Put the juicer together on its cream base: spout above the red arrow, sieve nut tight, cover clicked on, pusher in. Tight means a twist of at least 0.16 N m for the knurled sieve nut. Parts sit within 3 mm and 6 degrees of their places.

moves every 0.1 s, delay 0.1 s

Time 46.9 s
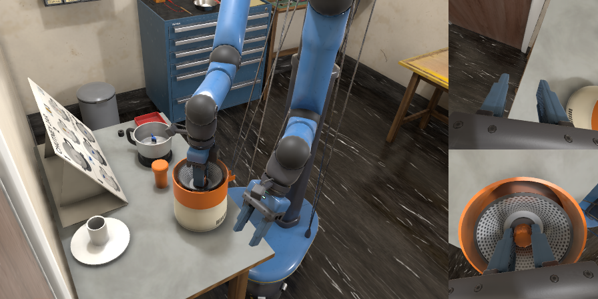C539 R488681438500600500536500593027e503628516 L516679389460585466434500575044e563655481

R500500500500558500500
R501500501500558500500
R501500501500557500500
R501500501500557500500
R501500501500558500500
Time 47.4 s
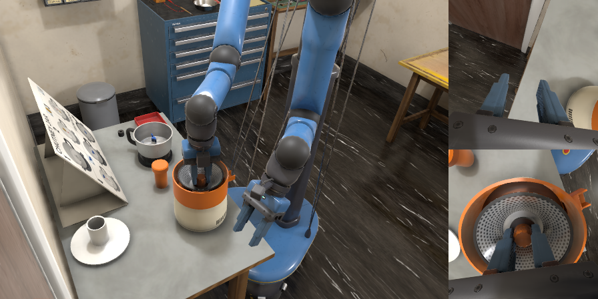C539 R488681438500600500600500500027e503628517 L516679389460585466434500575044e563655481

R501500501500558500500
R501500501500557500500
R501500501500558500500
R501500501500558500500
R501500501500558500500
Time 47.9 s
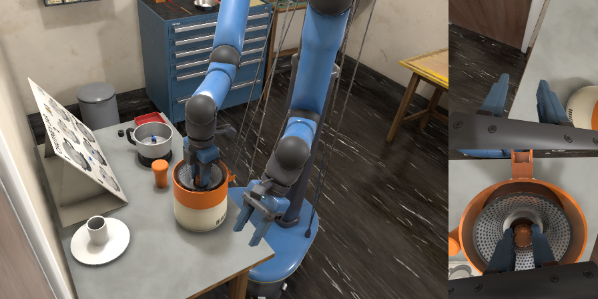C539 R488681438500600500555500417027e503628517 L516679389460585466434500575044e563655481

R501500500500558500500
R501500500500558500500
R501500500500557500500
R501500500500557500500
R501500500500558500500
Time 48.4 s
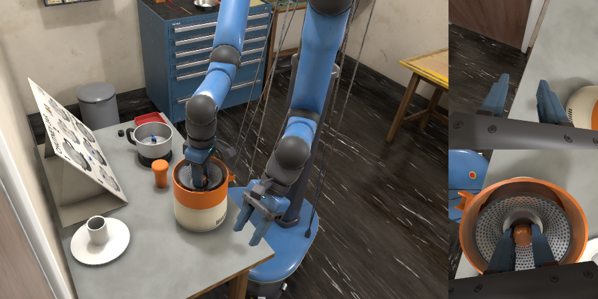C539 R488681438500600500442500418027e503628517 L516679389460585466434500575044e563655481

R501500500500558499500
R501500500500554499500
R501500500500534500500
R501500500500512500500
hold
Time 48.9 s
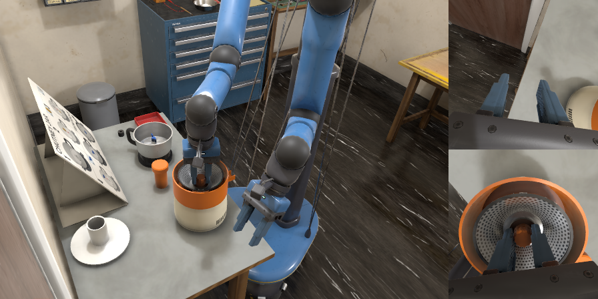C539 R488681438500600500401500490027e503628517 L516679389460585466434500575044e563655481

hold
R501500500500500500510
R501500500500500500509
hold
hold
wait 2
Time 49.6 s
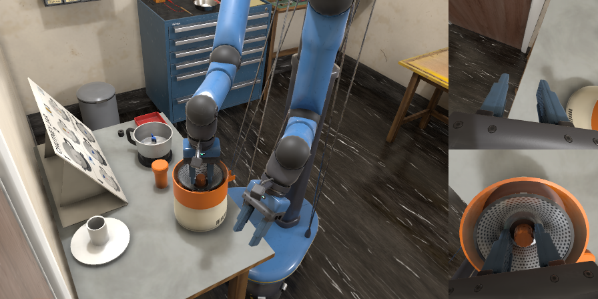C539 R488681438500600500400500490036e503628517 L516679389460585466434500575044e563655481

R499499500500495500500
R499499500500475499500
R500500500500455499500
R500500500500445500500
R500500500500443500500
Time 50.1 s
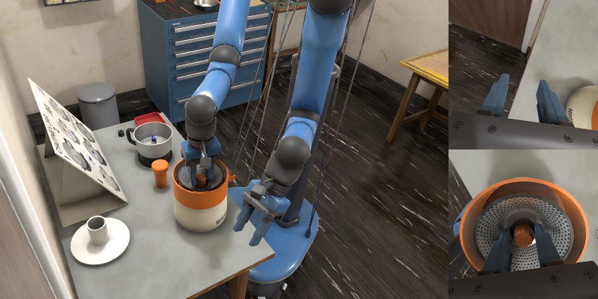C539 R488681438501600500410501456036e503628516 L516679389460585466434500575044e563655481

R500499501500443500500
R500499501500443500500
R500500500500443500500
R500500500500443500500
R501500500500442500500
